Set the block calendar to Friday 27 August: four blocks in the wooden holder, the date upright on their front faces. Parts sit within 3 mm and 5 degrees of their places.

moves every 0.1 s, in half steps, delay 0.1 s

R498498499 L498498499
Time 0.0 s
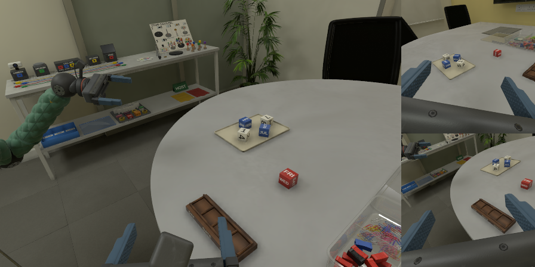C531 R490569299499528596600499501110e434648186 L433571445599514492488532406110e280640460

B501505494
B505516480
B511530462
B515541447
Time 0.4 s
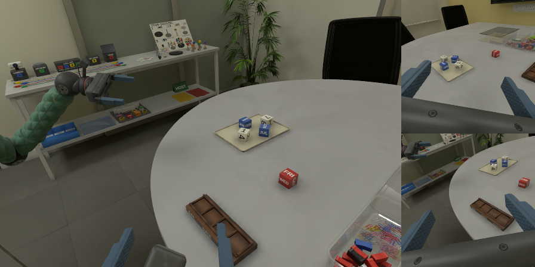C531 R489569296502527596600499498110e431647186 L438571444598514488484532407110e283640464

B517548439
B518549438
B515541448
B510530461
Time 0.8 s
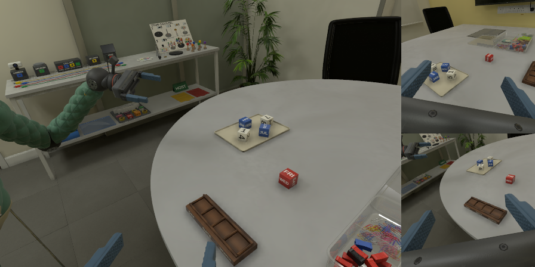C531 R486568292518528594598499481110e411647191 L460572447595514472469531410110e309640488

L497492491 B505515480
hold
hold
hold
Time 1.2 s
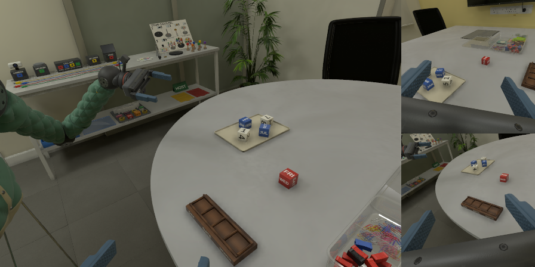C531 R485569288523528593597499476110e401648194 L467571444593514467464532412110e323640498

hold
L503504499508500503460
R498498499 L509506494517500507460
L519512486531502515460
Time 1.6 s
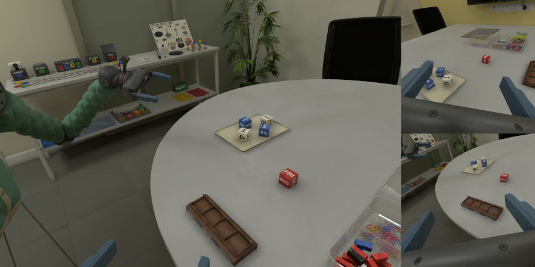C531 R485569289523528593597499476110e402647194 L467572444593516468464534413094e322639499

L528518480542504520479
L533520479543506521500
L535518480537506520500
L534516482536508519500
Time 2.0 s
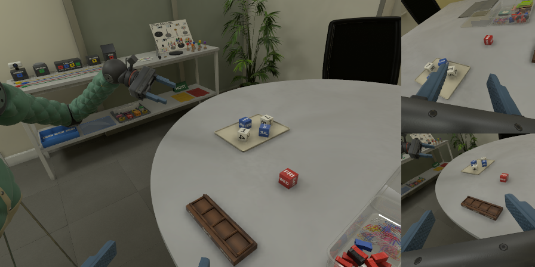C531 R485569289523528593597499476110e402647194 L474576441589537472456550426062e332622512

L532514480531508518500
L529512481525508517500e576446524
L529510481523510515500e584480503
L530510479524510514500e587494495
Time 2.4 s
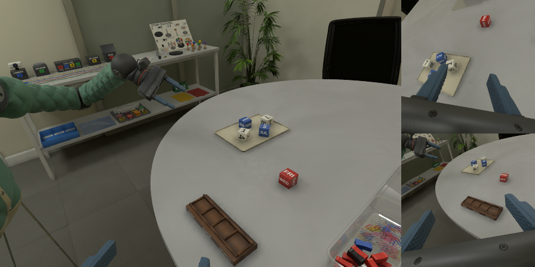C531 R485569289523528593597499476110e402647194 L481580437582553477445558440062e346604522

L536512478523512515500
L541514474522514517500
L544514474522514517500
L546514470524516518500
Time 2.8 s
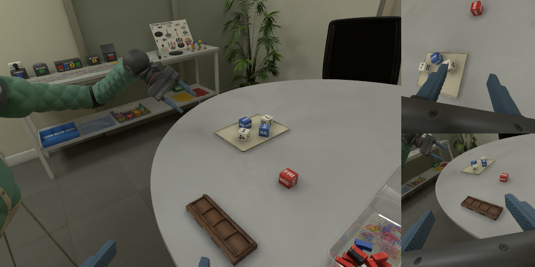C531 R485569289523528593597499476110e402647194 L489583433573566480434560456062e364603521

L556516465526520522500
L567520460528524526500
L578524455529528529500
L588526450527534532500
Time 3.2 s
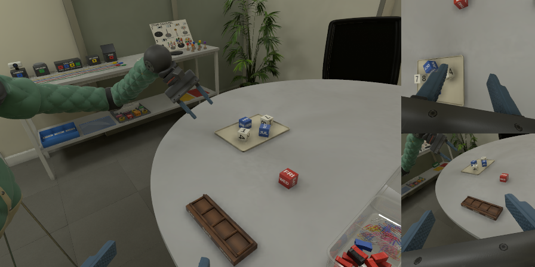C531 R485569289523528593597499476110e402647194 L502588425558580484419554478062e388604513

L595528448524536533500
L597530444520540535500e639490410
L594530445516540534500
L597532444511544534500
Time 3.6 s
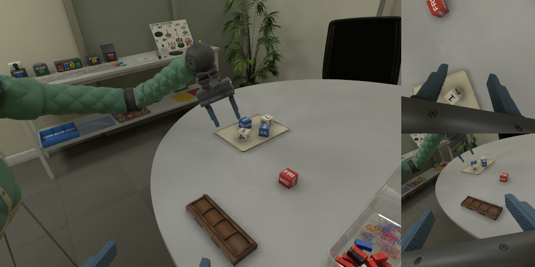C531 R485569289523528593597499476110e402647194 L522595415532594486406533510062e417601498

L595532448507544533500e610456414
L596536446500546536500e605420425
L590536451494546534500e596398431
L586536456488546533500e591410416
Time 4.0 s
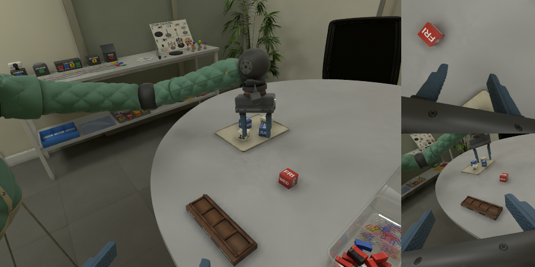C531 R485569288523528593597499476110e402648194 L543602403501599484409508541062e441591481

L584540457482546534500e590428394
L576544461476544532500e586446377
L567542468473542530500e577458366
L555538474471536526500
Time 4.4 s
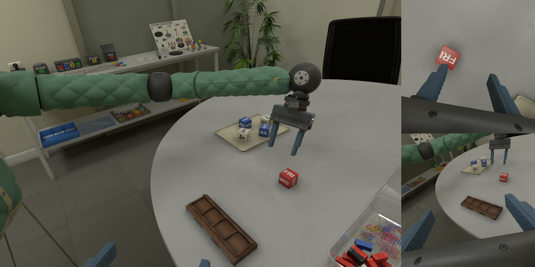C531 R485569288523528593597499476110e401647194 L560611394471592475427495569062e458575462

L539534480471530522500
L523526487478522514500
L509518494487512508500
hold
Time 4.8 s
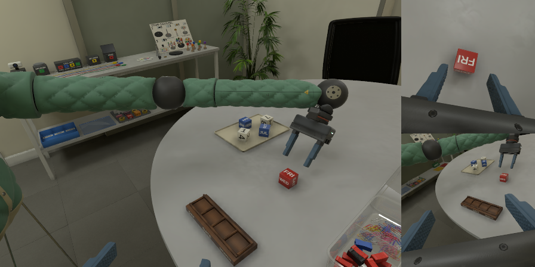C531 R485569288523528593597499476110e402647194 L568617390452582468443499582062e469572438

L496502502497502501500
hold
hold
L493506496
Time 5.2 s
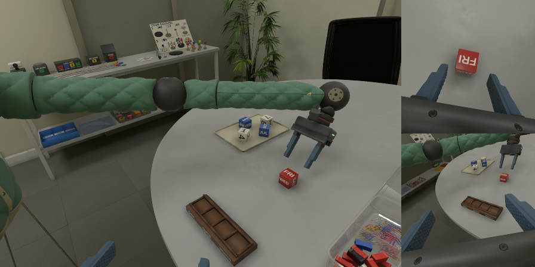C531 R485569288523528593597499476110e402647194 L568618390451581467444500583062e470572434

L488518492
L482534488501500498500
L478544483
L478548483
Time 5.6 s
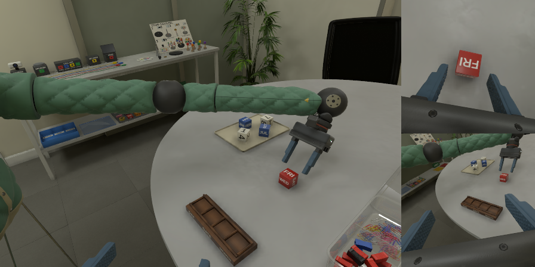C531 R485569288523528593597499476110e401647194 L566623388451581467444500583062e469575436

L479542488
L484528495
L489514498
L494504498
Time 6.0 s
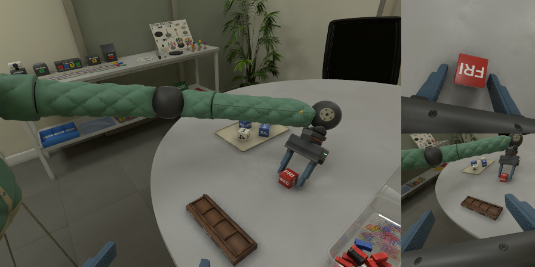C531 R485569288523528593597499476110e401647194 L563631386452581468444500583062e467580438

hold
L497496501500500500460
L497496501500500500460
L497496501500500500460
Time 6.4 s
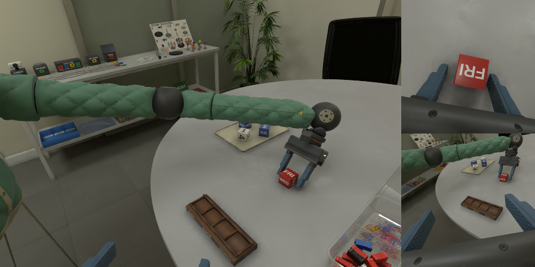C531 R485569288523528593597499476110e401647194 L563632385451581468444500583062e467581438

L496496502500500500460
L496498502500500500460
hold
hold
hold
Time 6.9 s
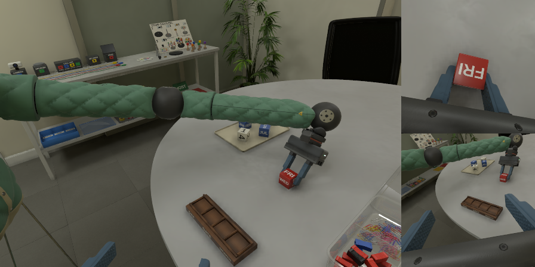C531 R485569288523528593597499476110e402647194 L563632385451581468444500583039e467581438

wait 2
L497488501
L497476501
L493454500502500494500
L487440498504498483500
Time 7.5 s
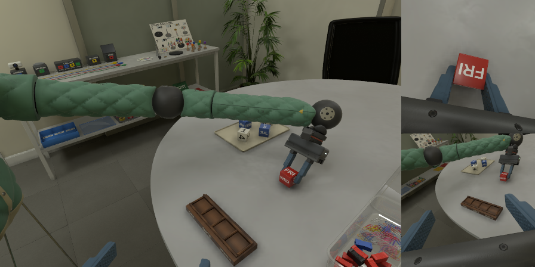C531 R485569288523528593597499476110e402647194 L563629385452581468444500583039e467580439

L476436496508496469500
L465440491513496458500
L449446486518496452500
L438454481519496450500
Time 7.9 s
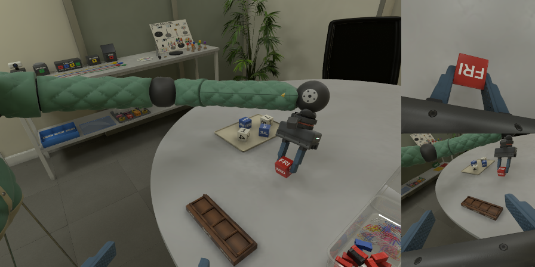C531 R485569289523528593597499476110e401647194 L557617384473593474443506582039e462577455

L424460476521496447500
L411466472524496446500
L398472469526496446500
L392482467529496449500
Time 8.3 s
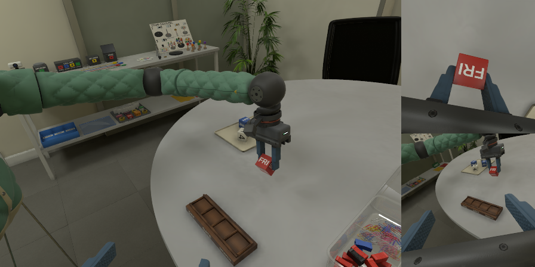C531 R485569288523528593597499476110e401647194 L541610378511599490445514582039e451573474

L391488466532496452500
R499498502 L389494465534494453500
L389502465536494457500e515498481
L393508465539494459500
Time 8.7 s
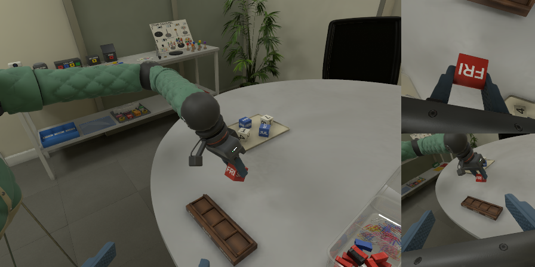C531 R485569288523528593597499476110e401647194 L519608371545588513447514584039e447569480

L401514468543492461500e548470438
L413516471542492465500e562420421
L436514481535492473500e559404419
L459510490527492482500e546420430
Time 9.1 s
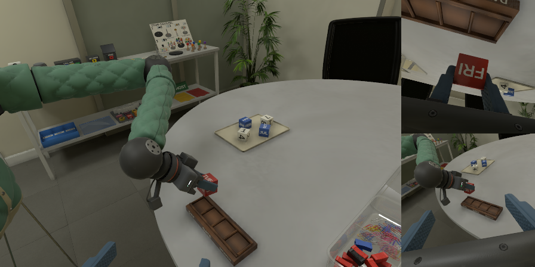C531 R485569288523528593597499476110e401647194 L500612364565566538446505584039e456562470

L482506498514494493500e526458457
L494502501506498499500
L498498503
hold
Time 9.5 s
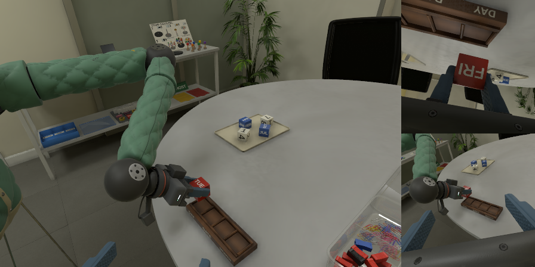C531 R485569289523528593597499476110e402647194 L497613364567558546444500583039e462550460

hold
hold
hold
hold
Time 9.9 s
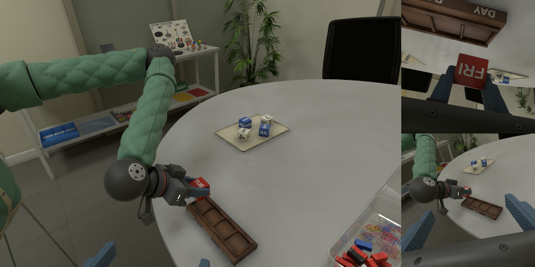C531 R485569288523528593597499476110e402647194 L496613363567558546444500583039e462550460

hold
hold
hold
L496494502
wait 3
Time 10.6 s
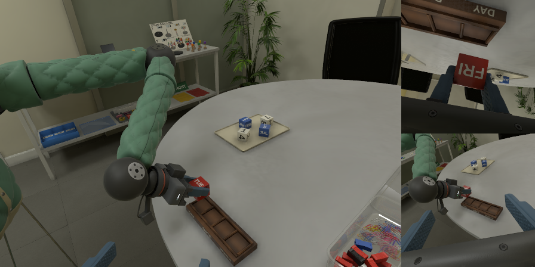C531 R485569288523528593597499476110e402647194 L496613364567558545444500583039e462550460

L499506502e502498497
L501516503498500499500e504488491
L501530503e507478486
L501536503498500499500e510470478
L499538502e512470472
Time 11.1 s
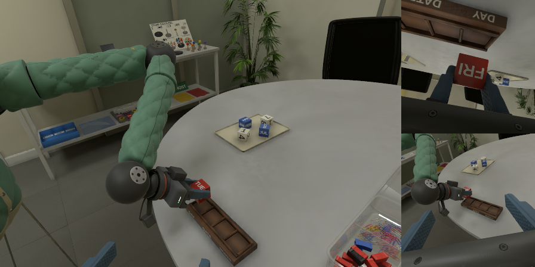C531 R485569288523528593597499476110e402647194 L497616364567558545444501583039e462547459

L499532502e512466472
L499524502e509474479
L499512502e507478483
L496510502e506482480
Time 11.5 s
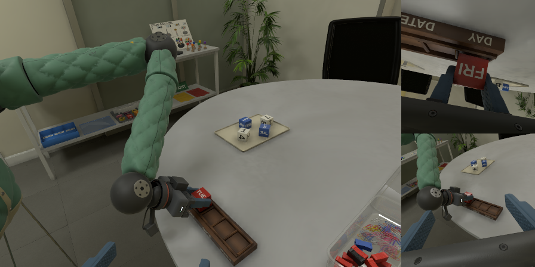C531 R485569288523528593597499476110e401647194 L497623364568558545444502583039e464540454

L497502501500500500515e505480484
Le504490491
hold
L499498502
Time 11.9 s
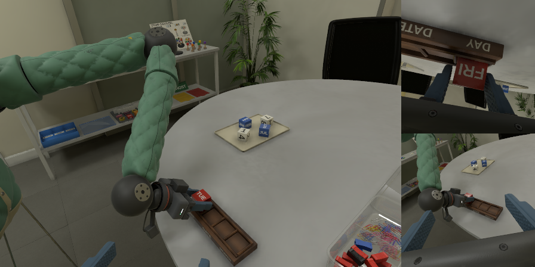C531 R485569288523528593597499476110e402647194 L497625364568558545444501583055e465536451

hold
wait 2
L497488501
L499476502498500499500
L503460507494498498500
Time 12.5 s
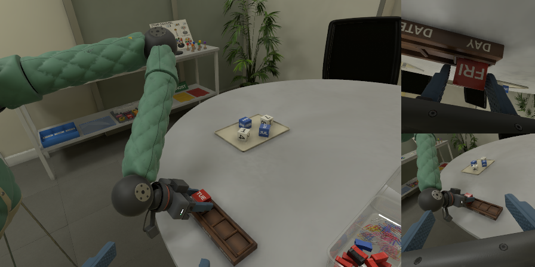C531 R485569288523528593597499476110e402647194 L497625364568558545444501583054e465536451

L507448514486496500500
L520448532471488500500
L533456551458482501500
L551464572452476504500
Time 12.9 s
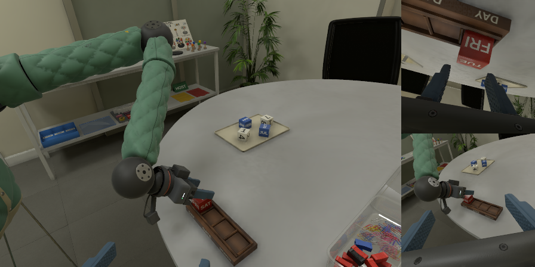C531 R485569288523528593597499476110e402647194 L499616367566563541441510580054e460532460

L561472586452472507500
L570480594456470509500
L570486594463470512500
L570488597470470513500
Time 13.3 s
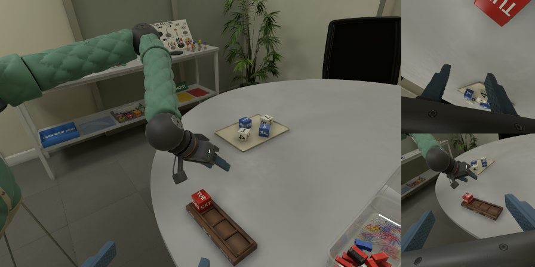C531 R485569289523528593597499476110e401647194 L511610383556577530426531560054e445536484

L574492599474468514500e461516544
L572496598480468513500e475510527
L572496598484468513500
L572498601489466517500
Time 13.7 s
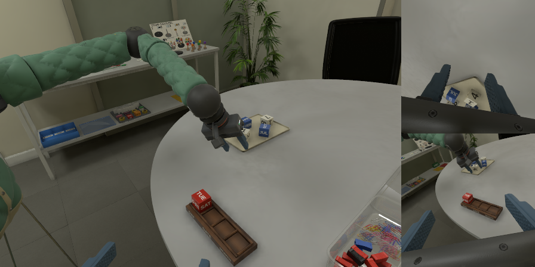C531 R485569288523528593597499476110e401647194 L527609403541588525412532535054e436539494

L573502603491466518500
L572504598496466517500
L574504599501464517500
L572506598504462519500
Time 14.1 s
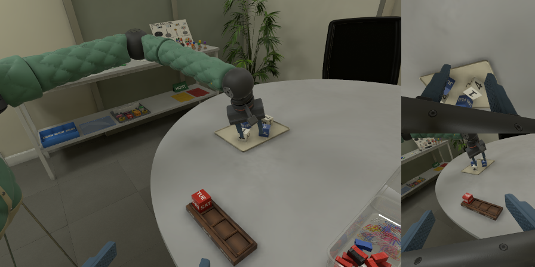C531 R485569289523528593597499476110e401648194 L542610424524593526403522510054e436541494

L572510598508460520500
L570514597514458522500
L570514594519458522500
L565514586524460521500
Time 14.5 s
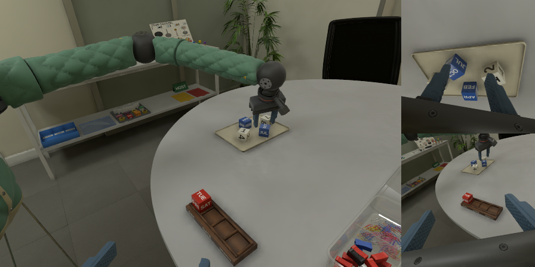C531 R485569289523528593597499476110e401647194 L558612445501594534402507482054e446543484

L555514572530464520500
L544514560531468518500
L534510546529474514500
L527508539528478512500
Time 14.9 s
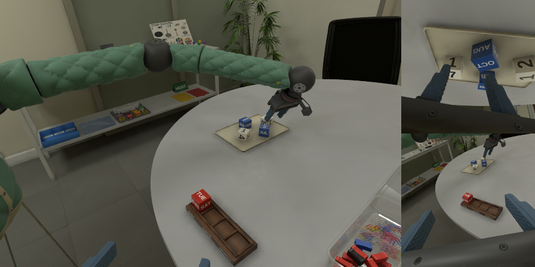C531 R485569288523528593597499476110e401647194 L570616461475585547410498457054e460547462

L519508529527482510500
L509506518522486510500
L502502511517490507500
hold
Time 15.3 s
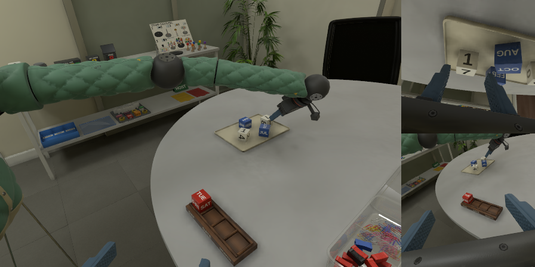C531 R485569288523528593597499476110e401647194 L575619468461574555417499444054e470556439

hold
hold
hold
L483504503500500500504
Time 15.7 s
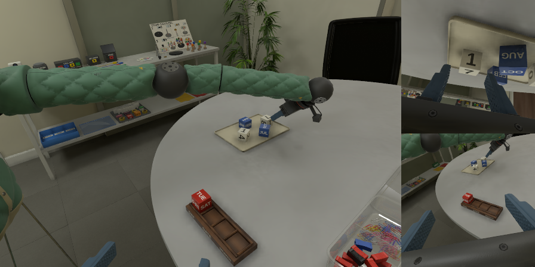C531 R485569289523528593597499476110e401647194 L576619468459571557419500442054e472559432

L476514511
L467526524500498500500
L462536532500496500500
L465540532
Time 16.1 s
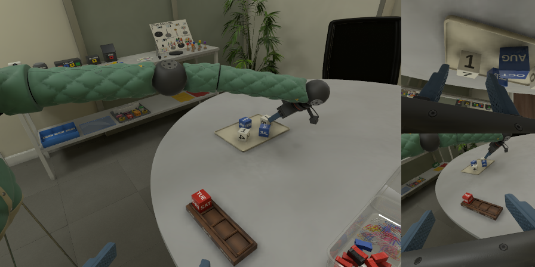C531 R485569288523528593597499476110e401647194 L573622470459571557419500442058e470558439

L472534527
L481520518
L485510512
hold
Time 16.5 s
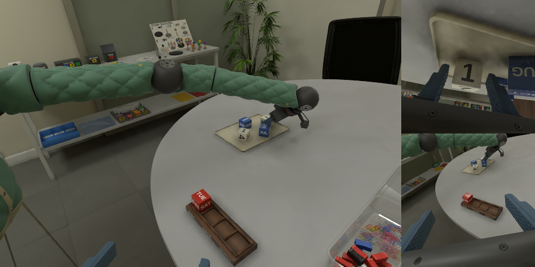C531 R485569288523528593597499476110e401647194 L569629476458571557419500441058e467560447

hold
hold
L494498501500500500460
L494498501500500500460
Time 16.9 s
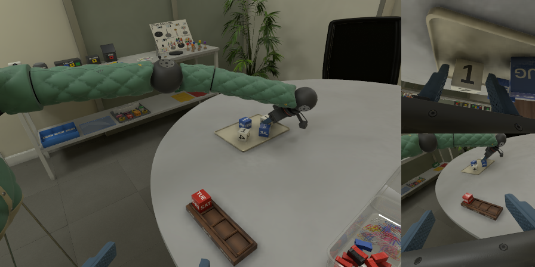C531 R485569288523528593597499476110e401647194 L568630477458571557420500441058e467560448

L494498501500500500460
L496496499500500500461
hold
hold
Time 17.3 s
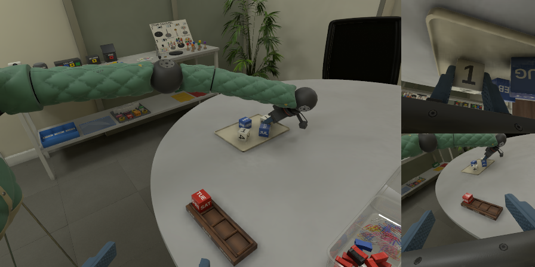C531 R485569288523528593597499476110e401647194 L568630477458571557420500441039e467560448

hold
hold
L494498501
hold
L493498500
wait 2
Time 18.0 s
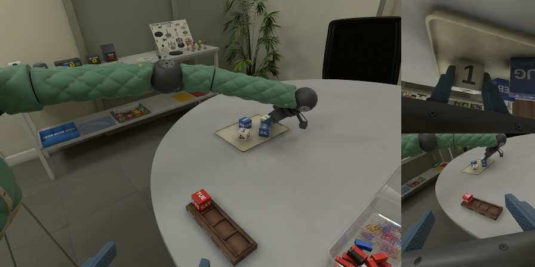C531 R485569288523528593597499476110e401647194 L568630477458570557420500441039e467560448

hold
L496488499
L496474499499500497500
L492454497498498492500
L488442492497496483500
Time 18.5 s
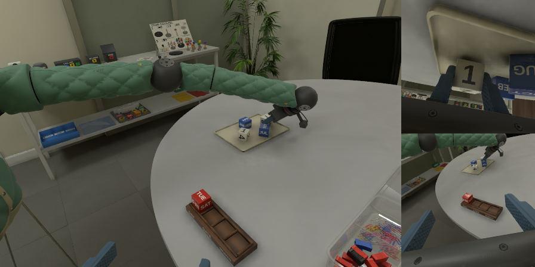C531 R485569288523528593597499476110e401647194 L568628476458571557420500441039e467559449

L481438478491490470500
L476442460485484457500
L467448442482478447500
L459454427482474445500e437470592
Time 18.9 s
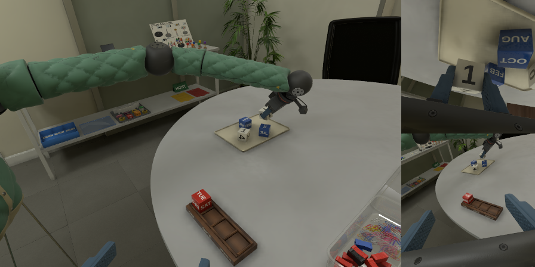C531 R485569289523528593597499476110e401648194 L565616472470581551425513436039e458547467

L450458412480472443500
L446462400478472447500
L443468390478470450500
L440474388480470453500
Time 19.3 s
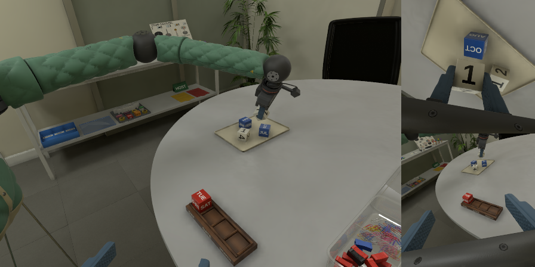C531 R485569288523528593597499476110e402648194 L556608454497593537447530421039e443541487

L439482385481470456500
L439486385482472462500
L437490384483472465500
L439492383484472466500e504516498
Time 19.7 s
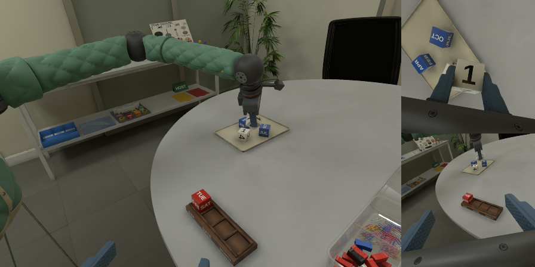C531 R485569289523528593597499476110e402648194 L544604431521594527475532409039e434543496

L437494382485472468500e517514485
Re502500504 L439498383485474471500e525514476
L439502383487474472500e533518469
L439506385487472472500e542526458
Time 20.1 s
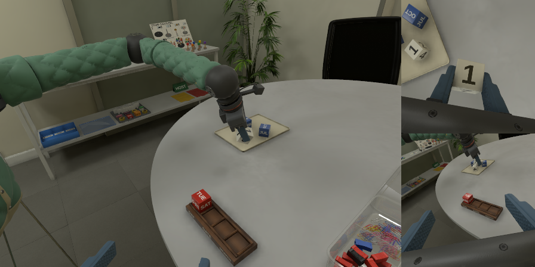C531 R485568288523528593597499476110e401647194 L532603407537590523500525403039e436544495

Re506498502 L439504385489470473500e550524447
L439508390490468472500e559526433
Re512508501 L437516389490466472500e565536420
L444510393493464471500
